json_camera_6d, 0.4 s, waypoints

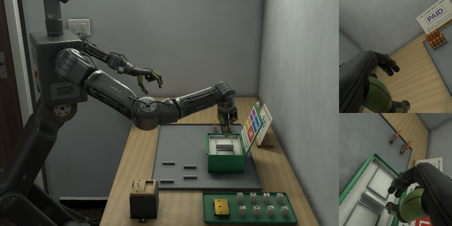R 222 74 1615, 18 93 33, 7 -35 94, 14, tips 15 32 124, 24 61 126, 6 62 125, -10 41 65, -22 40 58. L -82 -121 2021, 43 84 34, -90 42 11, 58, tips 15 -10 124, 24 -83 125, 6 -83 125, -10 -40 66, -21 -39 60. Base. Camera 778, -2 -93 -35
{"right": {"position": [0.222, 0.074, 1.615], "rotation": [-0.980, 0.147, 0.132, 0.074, -0.347, 0.935], "gripper": 0.014, "thumb": [0.015, 0.032, 0.124], "index": [0.024, 0.061, 0.126], "middle": [0.006, 0.062, 0.125], "ring": [-0.010, 0.041, 0.065], "little": [-0.022, 0.040, 0.058]}, "left": {"position": [-0.082, -0.121, 2.021], "rotation": [0.054, 0.350, -0.935, -0.899, 0.425, 0.107], "gripper": 0.058, "thumb": [0.015, -0.010, 0.124], "index": [0.024, -0.083, 0.125], "middle": [0.006, -0.083, 0.125], "ring": [-0.010, -0.040, 0.066], "little": [-0.021, -0.039, 0.060]}, "base": [0.000, 0.000, 0.000]}

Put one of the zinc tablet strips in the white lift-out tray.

{"right": {"position": [0.221, 0.074, 1.615], "rotation": [-0.980, 0.147, 0.132, 0.074, -0.348, 0.935], "gripper": 0.014, "thumb": [0.015, 0.032, 0.124], "index": [0.024, 0.061, 0.126], "middle": [0.006, 0.061, 0.125], "ring": [-0.010, 0.040, 0.066], "little": [-0.021, 0.039, 0.060]}, "left": {"position": [-0.082, -0.121, 2.020], "rotation": [0.054, 0.354, -0.934, -0.899, 0.423, 0.108], "gripper": 0.058, "thumb": [0.015, -0.010, 0.124], "index": [0.024, -0.084, 0.125], "middle": [0.006, -0.084, 0.125], "ring": [-0.010, -0.040, 0.066], "little": [-0.021, -0.039, 0.059]}, "base": [0.023, 0.042, 0.097]}
